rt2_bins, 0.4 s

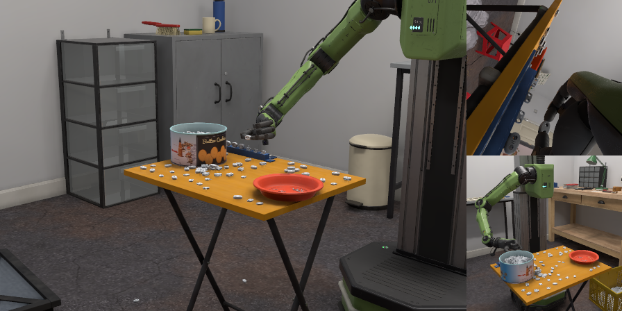R 400 -405 60, 99 -11 -11, 12 99 9, 8, tips 18 30 107, 18 62 108, 6 44 65, -10 43 58. Base. Camera 1703 805 444, -70 -68 -24, -70 72 1

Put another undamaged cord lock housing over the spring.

0 125 128 128 125 124 129 255 128 128 128 128 128 128 128 128 128 128 128 128 128 128 128
